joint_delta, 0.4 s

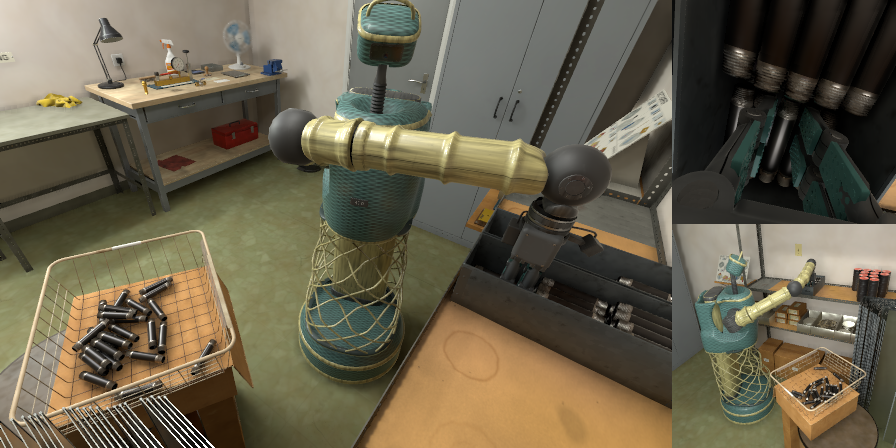R joints 115 -10 90 68 115 95 10, 648 366 1159, -1 0 -100, 94 -35 -1, 26. Torso joints 570. Base. Camera 1150 142 1587, -79 -18 -58, -26 96 6

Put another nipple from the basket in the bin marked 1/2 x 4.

R510497507486507512494501 B500500500
